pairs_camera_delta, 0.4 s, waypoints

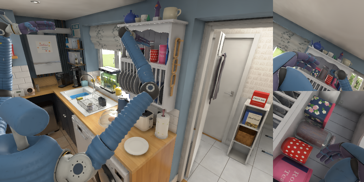R 100 -374 1096, 93 34 16, -1 -41 91, 106, tips 15 -19 142, 23 102 143, 6 102 142, -11 103 137. L -569 -396 833, 98 19 -11, -20 62 -76, 116, tips 15 27 139, 23 -111 142, 6 -111 142, -11 -111 137. Camera 935, 2 -93 -36

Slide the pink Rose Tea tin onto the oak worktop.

R: position x=+39 y=-7 z=+34 rotation rx=-0.2 ry=+0.5 rz=+0.5 grip=-1 thumb thumb_x=+0 thumb_y=+0 thumb_z=+0 index index_x=+0 index_y=+0 index_z=+0 middle middle_x=+0 middle_y=+0 middle_z=+0 ring ring_x=+0 ring_y=+0 ring_z=+0 | L: position x=+0 y=+0 z=+1 rotation rx=+0.0 ry=+0.0 rz=-0.1
